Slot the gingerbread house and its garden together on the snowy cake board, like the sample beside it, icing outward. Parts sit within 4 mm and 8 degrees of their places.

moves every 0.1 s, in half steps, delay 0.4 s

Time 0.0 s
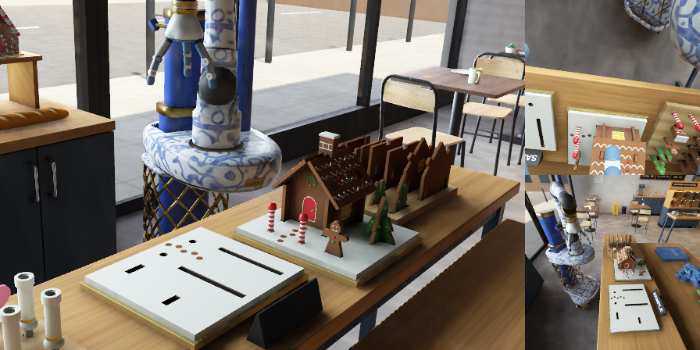C520 R460572614500600500586500552142t500418647i571541647m429541647e473506694

hold
Rt500506500i495497500m505497500
R500502500t500512500i490494500m510494500
Rt500511500i490494500m510494500
Rt500509499i491495499m509495499
Rt500506500i491495500m509495500
Rt500505500i490495500m510495500
Rt500506500i490494500m510494500
R500498500t500507500i490494500m510494500
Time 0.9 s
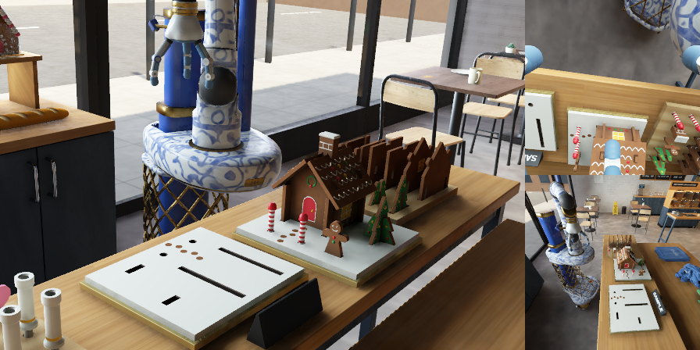C520 R460572614500600500586500552124t500430647i561535647m439535647e473506694

R500488500t500508500i490494500m510494500e500488500
R500472500t500508500i490494500m510494500e500472500
R500458500t500508500i490494500m510494500e500460500
R500452500t500508500i490494500m510494500e500458500
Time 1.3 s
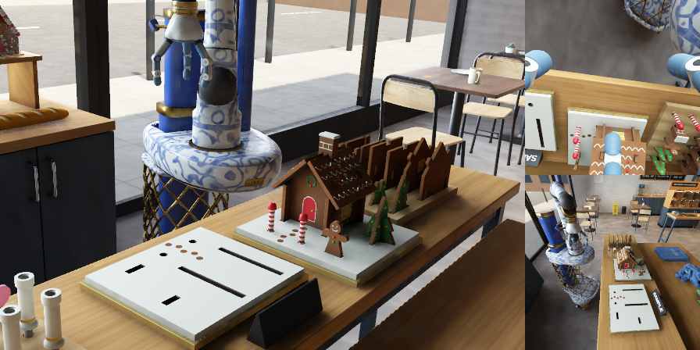C520 R460572614500600500586500552102t500437647i549529647m451529647e473506694

R500452500t500509500i489494500m511494500e500458500
R500460500t500510500i489494500m511494500e500460500
R500472500t500512500i489494500m511494500e501460498
Rt500512500i490494500m510494500
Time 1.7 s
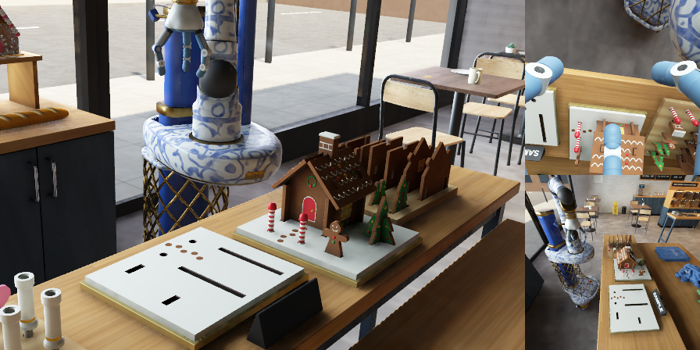C520 R460566614500600500586500552080t500446647i539523647m461523647e473501694

Rt500512500i495497500m505497500
R500498500t500513500i496497500m504497500
Rt500507500i498499499m502499499
Rt500509497i486492494m514492494
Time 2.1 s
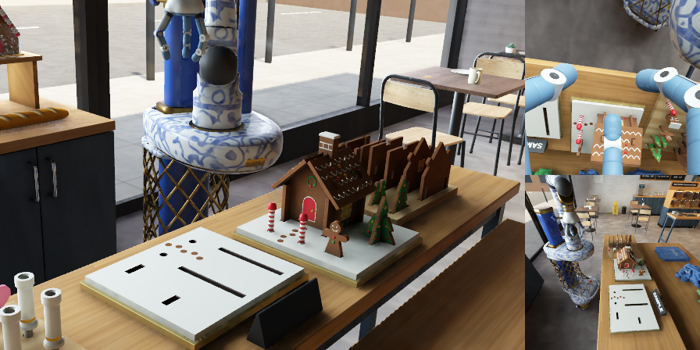C520 R460557614500600500586500552050t500460647i526515647m474515647e473491694

Rt500503500i499500500m501500500 B501499501
R500500500t500505498i495497498m505497498 B504495510
Rt500514495i487493493m513493493 B509487526
Rt500500501i502501500m498501500 B516479543
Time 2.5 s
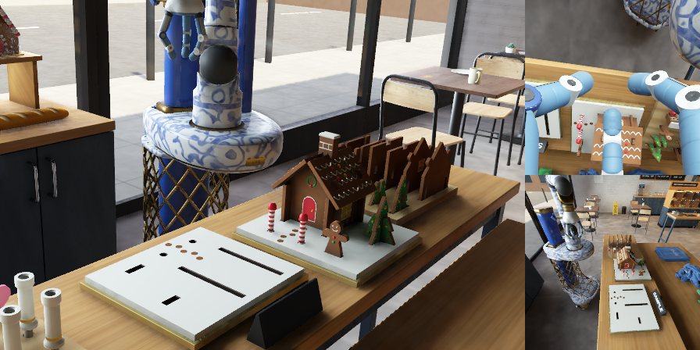C520 R460557614500600500586500552033t500473647i520512647m480512647e473491694

Rt500497502i507504503m493504503 B521473555
B524469563
B526468566
B525469564
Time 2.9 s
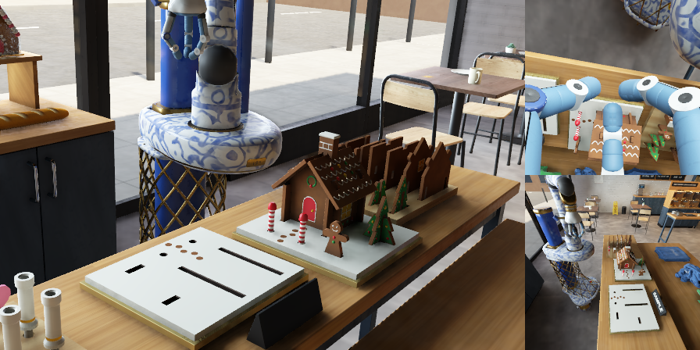C520 R463557609500600500583500556010t500483643i509506642m491506642e472491692

B521473556
B517478545
B511485530
B505493514
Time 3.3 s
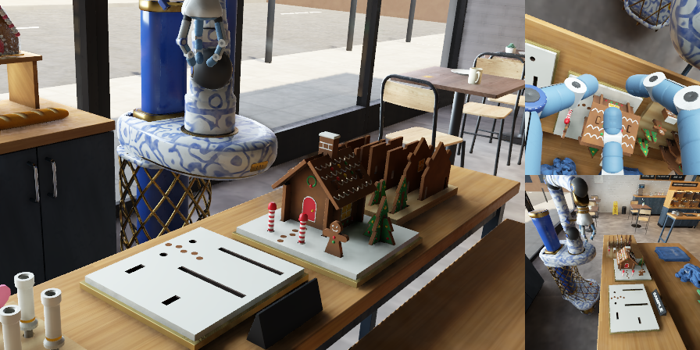C520 R473557593500600500570500571029t500477646i519511646m481511646e467491676

hold
hold
hold
hold
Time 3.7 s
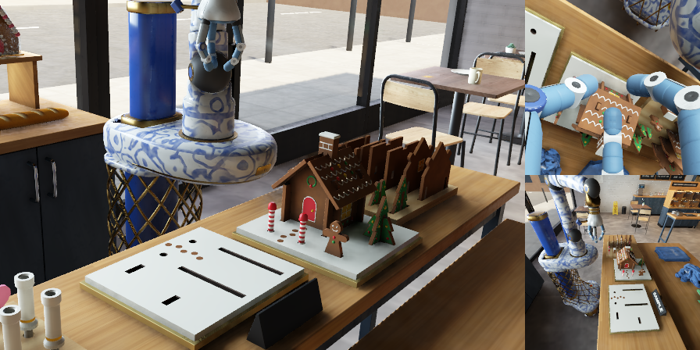C520 R482557584500600500561500579029t500477646i519511646m481511646e465491665

R508504506
R521512517500502500500
R536528526500510500500
R551544537500520500500
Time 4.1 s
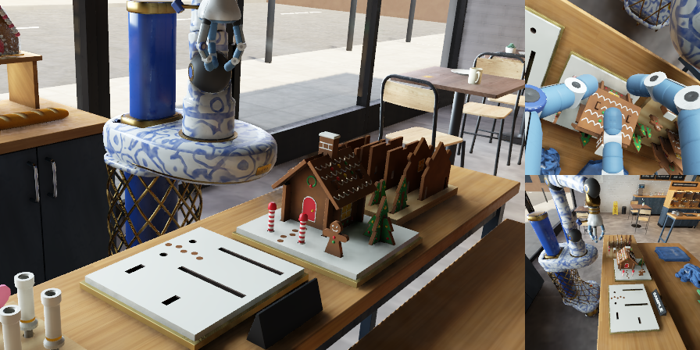C520 R482557585500600500561500579029t500477646i519511646m481511646e465491664

R561554544500536500500
R564556548500550500500
R561554544501554498500
R557554543501558498500
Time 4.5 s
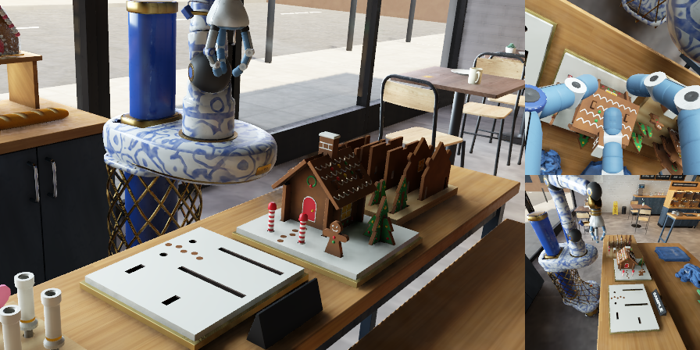C520 R488562589500600500566500576029t500477646i519511646m481511646e465491666

R554552541501560498500
R555550539501558498500
R555550539501558498500
R555552539500560500500
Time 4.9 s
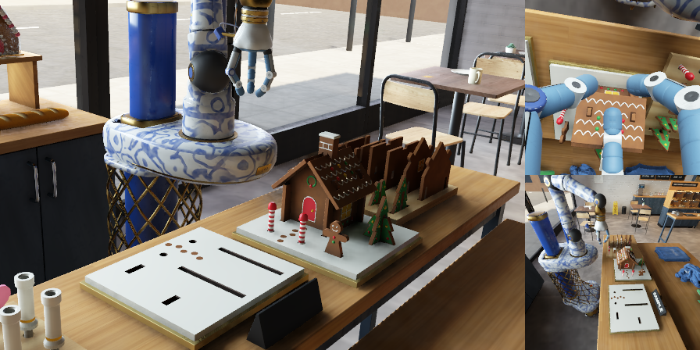C520 R502574599499600500589501546029t500477646i519511646m481511646e465492669

R556552540499560497500
R556552540499558497500
R554552541501558498500
R558554541501558498500
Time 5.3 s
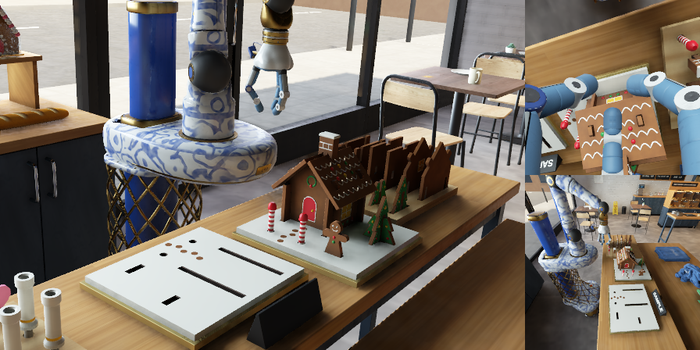C520 R514586608499600500600501503029t500477646i519511646m481511646e468491667

R560556542501552498500
R560558542501542498500
R550552535499526497500
R538542527500512496500
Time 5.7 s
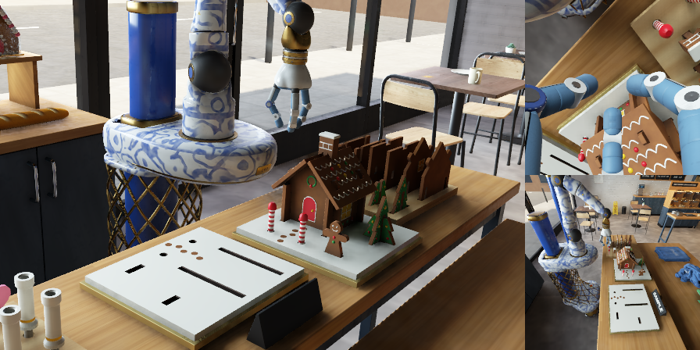C520 R526598617499600500591501459029t500477646i519511646m481511646e473490661

R524530516502504496500
R512520508
R504510502
R500504500500500500500
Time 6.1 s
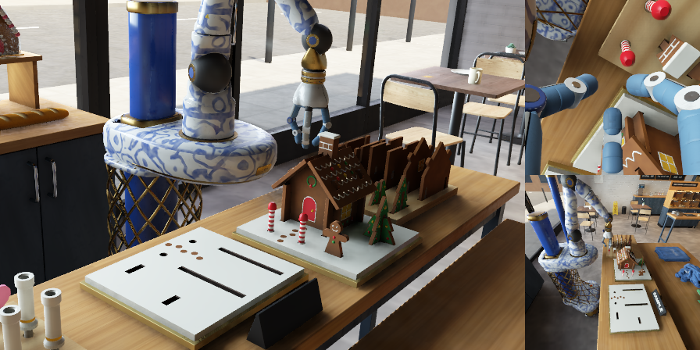C520 R538610626499600499577500436029t500477646i519511646m481511646e482491647

hold
hold
R507518499
R512534497
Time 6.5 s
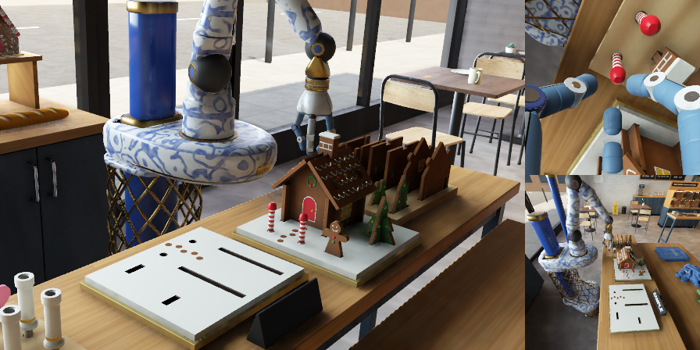C520 R540614627500600500576500436029t500477646i519511646m481511646e486492642

R511536496503500499500
R503532499t500502500i498499500m502499500
R497532501i497498499m503498499
R499532502t500505498i493496497m507496497e522514473
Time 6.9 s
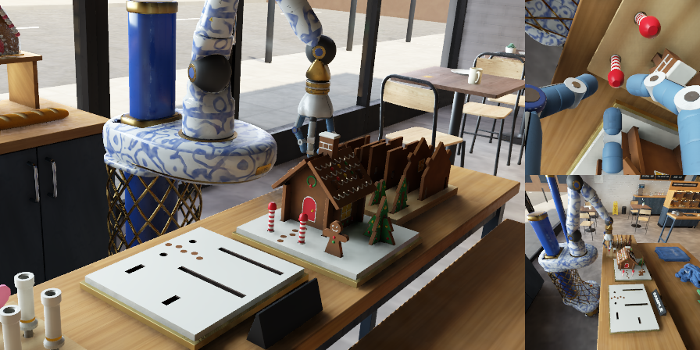C520 R541617627500600500576500435029t500477646i519511646m481511646e488492640

R500526500t500503500i497498500m503498500
R500516500t500504501i498499501m502499501
R500506500i499499502m501499502
Rt500504501i497498501m503498501
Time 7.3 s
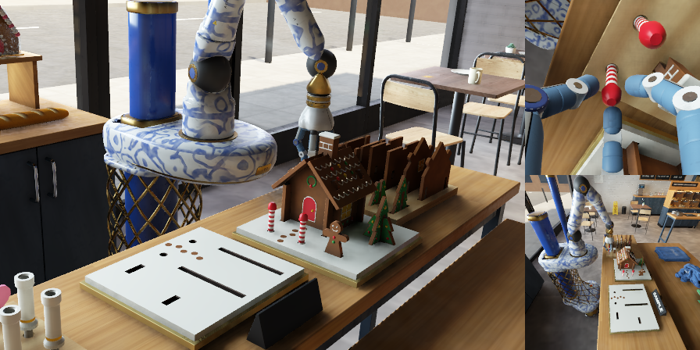C520 R542624627500600501576501436025t500479646i518510646m482510646e494495633

Rt500505500i496498500m504498500
R500500500t500506500i495497500m505497500
Rt500506500i495497500m505497500
Rt500504500i495497500m505497500
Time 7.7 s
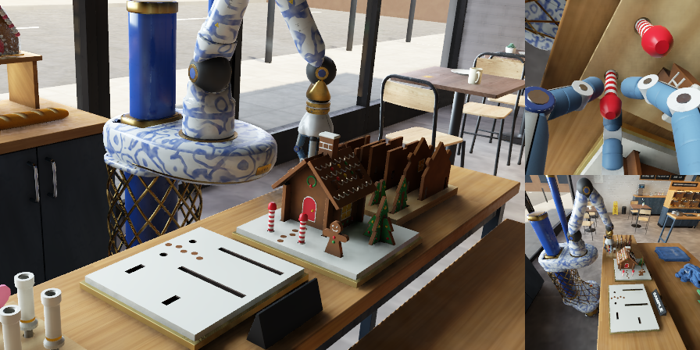C520 R542627627500600501576501436018t500483647i515508647m485509647e496497629

Rt500503498i496498498m504498498
Rt500506496i492495495m508495495
Rt500510494i488493492m512493492
Rt500509495i489494493
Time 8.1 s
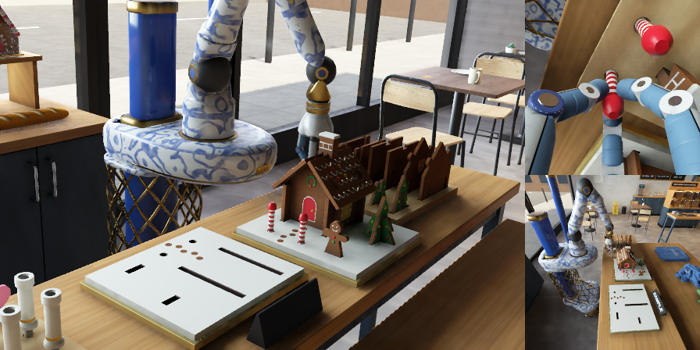C520 R542627627500600501576501435009t500488648i511506648m489506648e496497629

R500498500m511494493
R500486500
R497472496
R489462486
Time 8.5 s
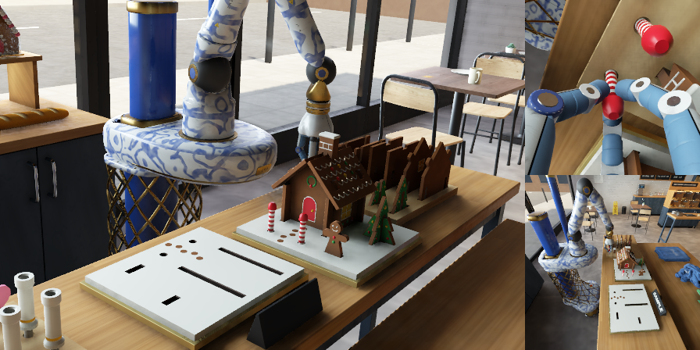C520 R542628627500600501576501435007t500489647i510506647m490506647e496497629

R480458468
R460464439
R444474418
R434484405
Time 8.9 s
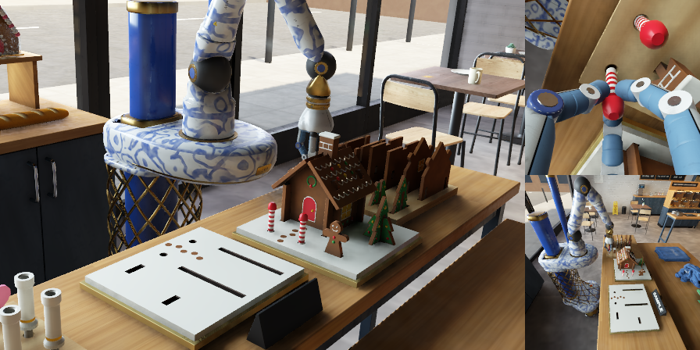C520 R542623626500600501576500436007t500489646i510506647m490506647e494496631

R433490399
R432494397499498502500
R431498399
R430502396499498502500
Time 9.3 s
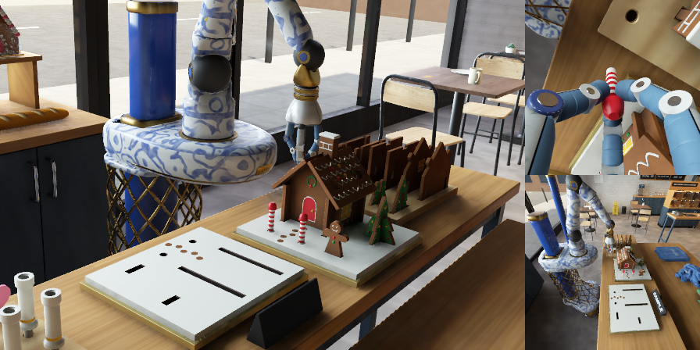C520 R532616612501600502576500436007t500489646i510506647m490506647e484493636

R430504396
R431504394498498504500
R430506396498496504500e471524440
R430508396
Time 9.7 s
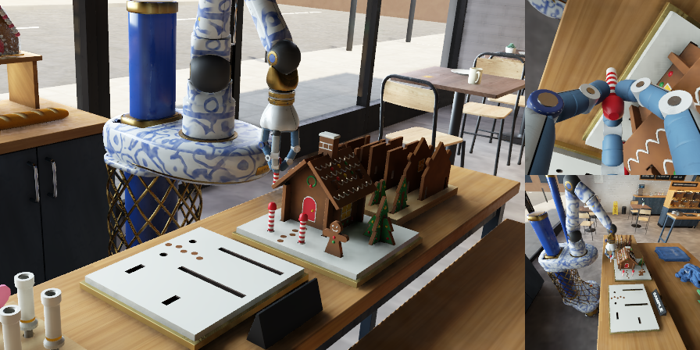C520 R516615589501600502577501436007t500489646i510506647m490506647e479493631

R431506394499498502500
R432506395499496502500
R431508394
R430510396
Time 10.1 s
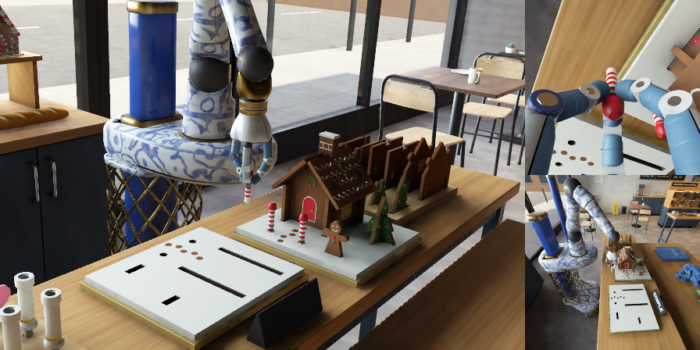C520 R501616566500600503578502438007t500489646i510506647m490506647e474497619

R430510396498498504500
R436510401
R440510407
R448510422
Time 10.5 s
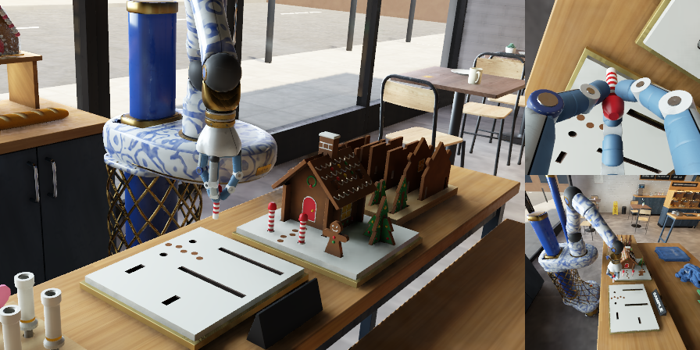C520 R485618543500600503580502439007t500489646i510506647m490506646e467505606

R460512439
R479512461
R490512480
hold
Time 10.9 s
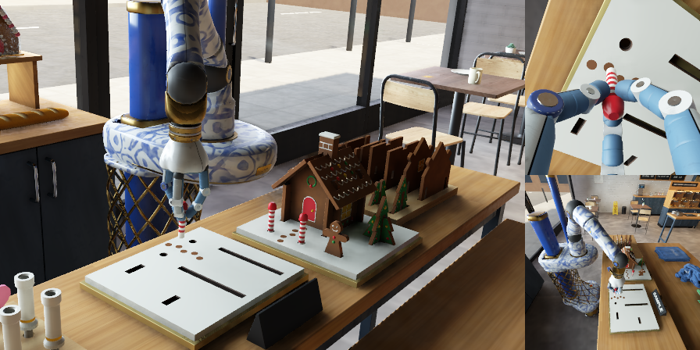C520 R471619522498600503580503440007t500489646i510506647m490506646e461517593

hold
hold
hold
R500500500498500499500
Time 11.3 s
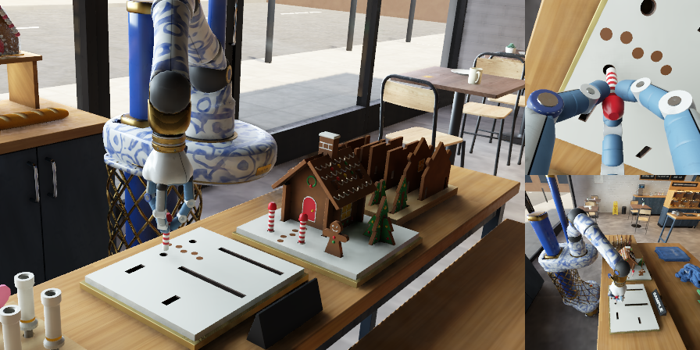C520 R466622515498600503580503440007t500489646i510506647m490506646e459524587

R496502500496500494500
R490502502496500489500e470498508
R490504502497500492500
R496508500
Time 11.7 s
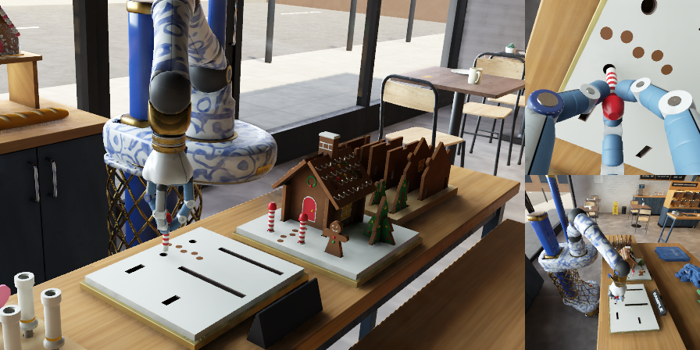C520 R466622515498600502580503440007t500489646i510506647m490506646e459524587

R502510501
R500510500
R498510499
R500512500
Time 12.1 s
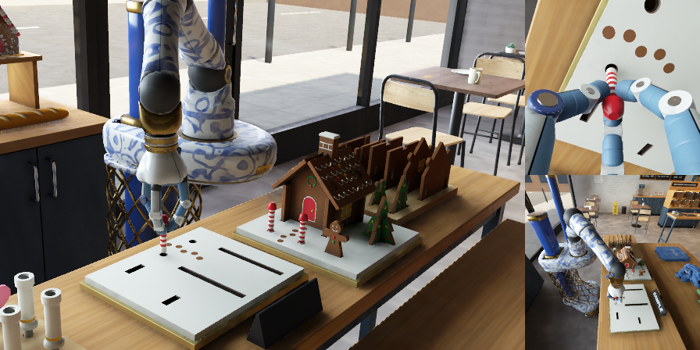C520 R464623515503600500580497440007t500489646i510506647m490506646e455524588

R502510501
R500508500
R500506500
R500502500
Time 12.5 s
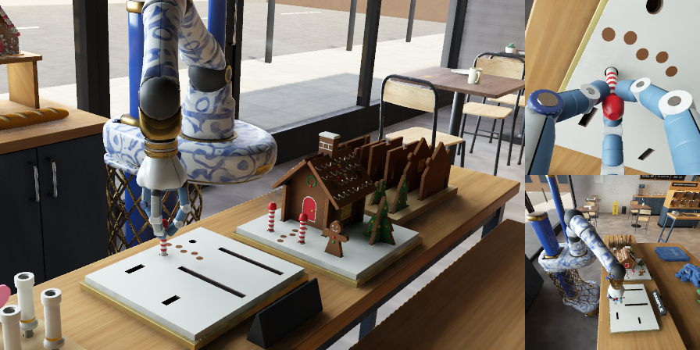C520 R464625515503600500580497440007t500489646i510506647m490506646e455525587

hold
hold
Rt500505498i493496496m507495496
Rt500501499i498499499m502499499
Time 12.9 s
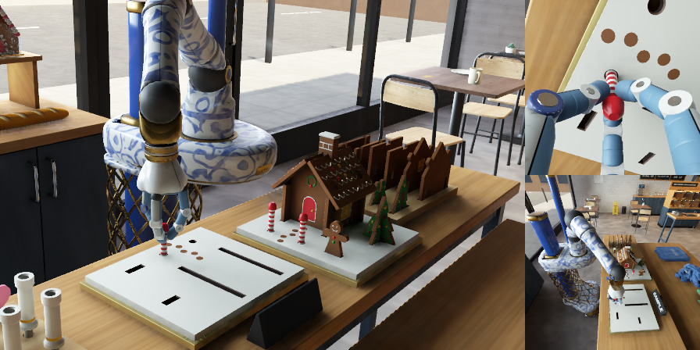C520 R465627515503600500580497440007t500489646i510506646m490506646e455525587

Rt500499500i501500500m499500500
Rt500499500i501501500m499501500
Rt500498500i502501500m498501500
Rt500497500i502501500m498501500
Rt500493500i506503500m494503500
Rt500492500i507504500m494504500
Rt500494500
Rm497502500
hold
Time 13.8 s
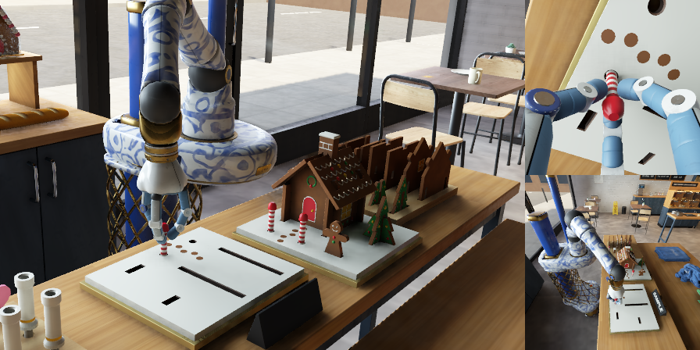C520 R464627515503600500580497440012t500486647i512507647m488507647e455525587

hold
hold
hold
R500486500t500499500i501501500m499500500
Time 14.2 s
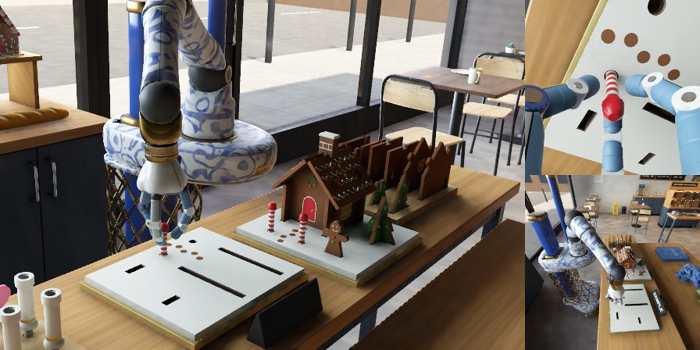C520 R465627515503600500580497440027t500478647i519511647m482511647e455525587

R500470500
R501456503
R505450509
R519456529
R537470553
R554480577
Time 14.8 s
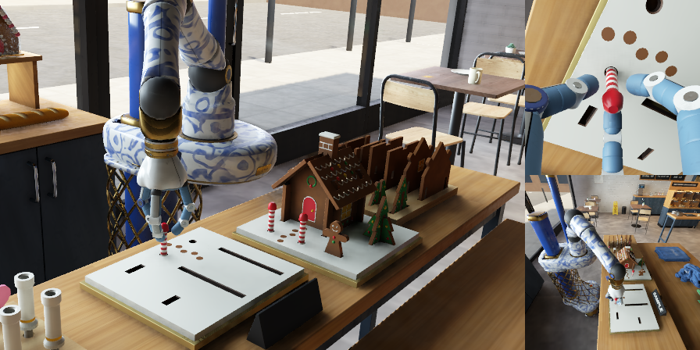C520 R464624515503600500580497440029t500478647i520511647m481511647e455524588

R565488593501500498500
R570492600
R568496599
R569500601
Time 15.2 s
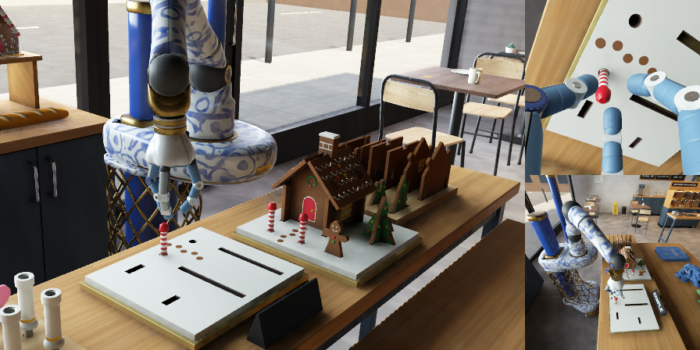C520 R469615521503600499580497440029t500477647i520512647m480511647e457516595

R569500601502502501500
R571500602
R572502600e525476550
R570502600504502502500
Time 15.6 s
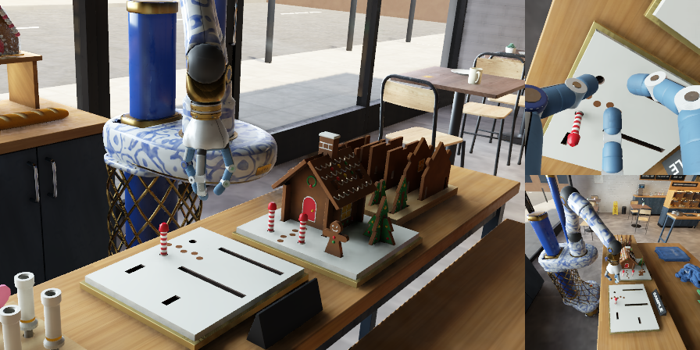C520 R484613542504600499580496440029t500477647i520512647m480511647e464504608

R570502600
R574502601502502501500
R570500600502502501500
R568500599503502499500
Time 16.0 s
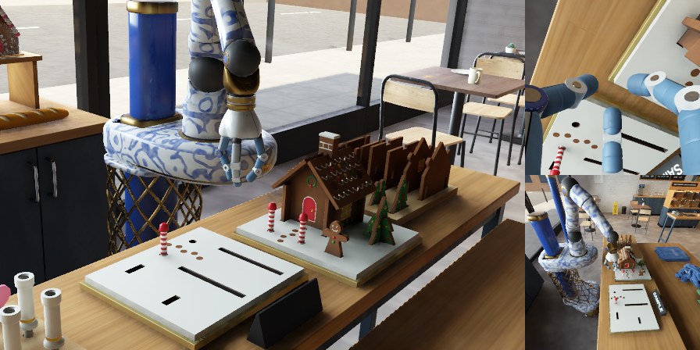C520 R500613565503600499579497439030t500477647i520512647m480511647e471496621

R572502600504502500500
R572502600504502502500
R573502599502502501500
R573502599
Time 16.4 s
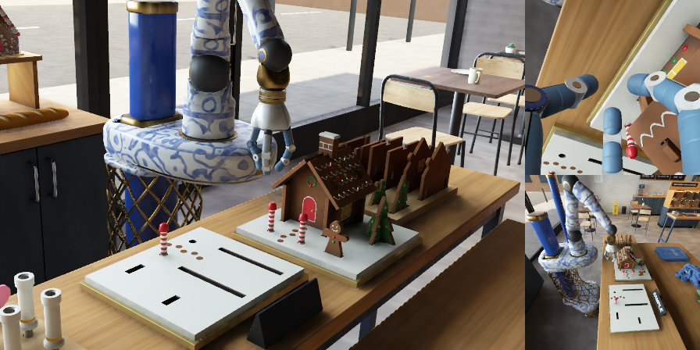C520 R515613587501600499578499438030t500477647i520512647m480511647e478493632

R571504598503502499500
R568504594
R565504588
R554504572e532510484
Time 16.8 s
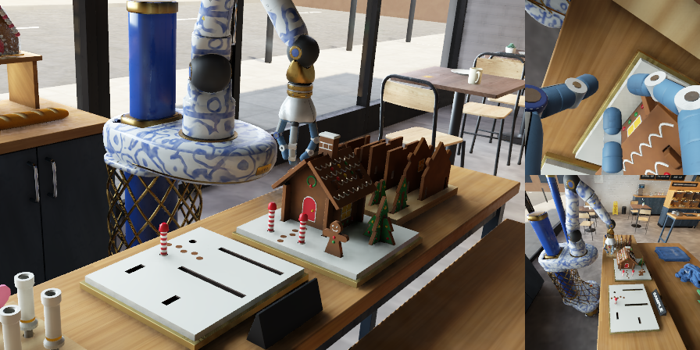C520 R531614609500600500577500436030t500477647i520512647m480511647e482492638

R542506557
R526510534
R514510518
R506506505
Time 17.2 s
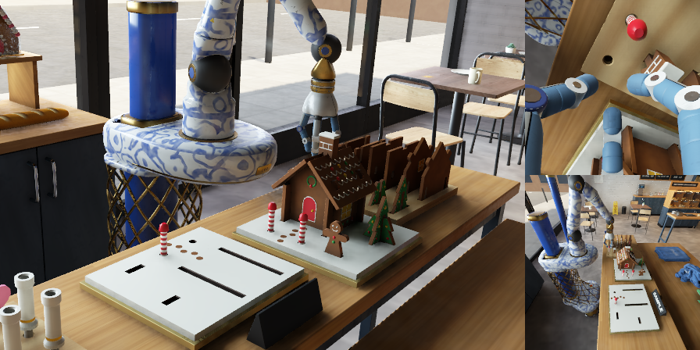C520 R545615630499600500577501436030t500477647i520512647m480511647e489493638

hold
hold
hold
R497514501
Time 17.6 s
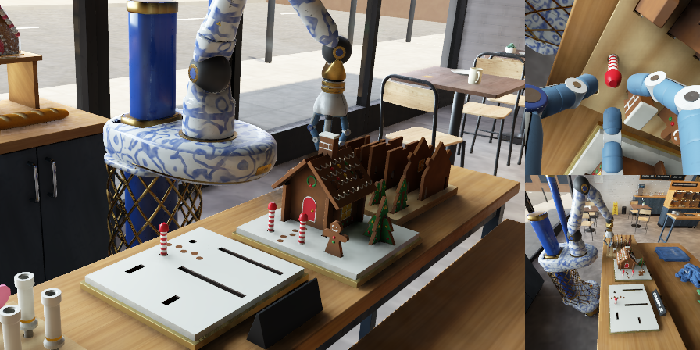C520 R552616638500600501576501436030t500477647i520512647m480511647e495495635

R497530501t500503500i497498500m502499500
R500538500t500503499i496497498m504498498
R500540500t500502500i498499500m502499500
R500532500t500505500i496498500m504498500
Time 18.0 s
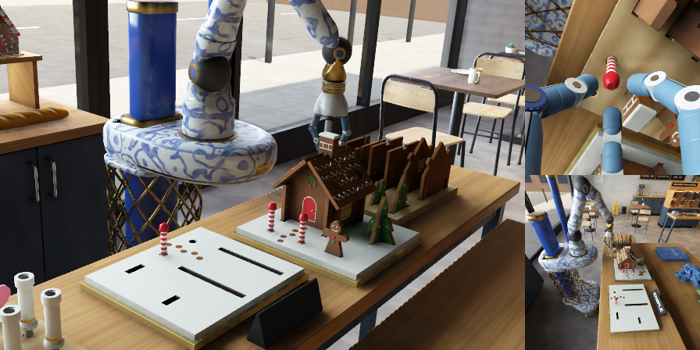C520 R552617638500600501577501436030t500477647i520512647m480511647e495495635

R500520500
R500508500t500505500i496498500m504498500
R500502500t500505500i496497500m504497500
Rt500505500i496497500m504497500
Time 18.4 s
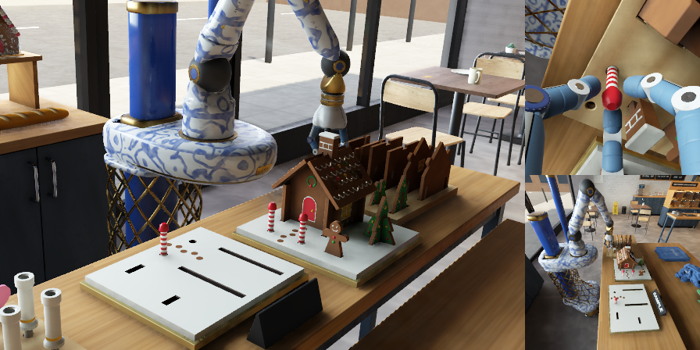C520 R552626639500600501577501436024t500480646i517510646m483510646e501498631

Rt500505500i496497500m504497500
Rt500505500i495498500m505498500
Rt500501499i498499499m502499499
Rt500504497i494497496m506497496
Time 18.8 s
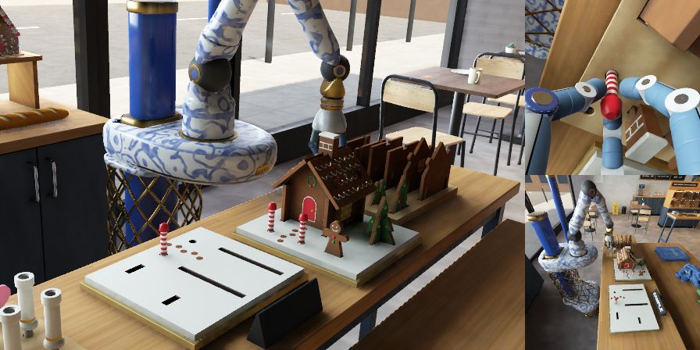C520 R552627639500600501577501436013t500486646i513508647m487507647e503499630

Rt500507495i490494493m510494493
Rt500508496i489494493m511493493
hold
R498498499m510494494
